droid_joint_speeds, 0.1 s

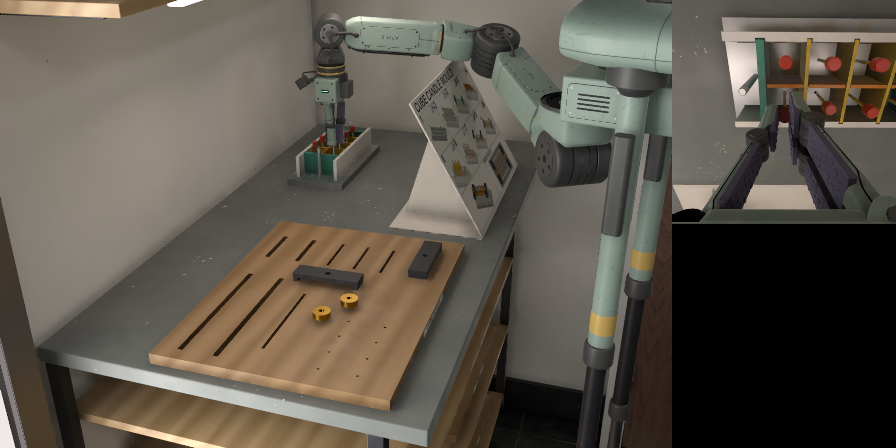R joints 47 110 -88 78 -71 96 20, 801 -60 101, 1 0 -100, 22 -98 1, 9. Torso joints 615. Base. Camera -184 1391 690, 51 -75 -42, -83 -55 -3

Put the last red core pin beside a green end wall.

[0.00, 0.00, 0.00, 0.00, 0.00, 0.00, 0.00, 1.00, 0.000, 0.000, 0.000, 0.00]
